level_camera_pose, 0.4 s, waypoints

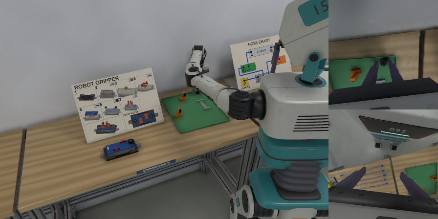R 528 547 1012, 0 100 0, -100 0 3, 128. L 164 834 1349, 0 100 0, 93 0 38, 36. Base. Camera 868, -3 59 81, 100 5 0
R632637503500600500400500503128 L541709587500600500593500538036 B500500500

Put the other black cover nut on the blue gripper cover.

L541712587
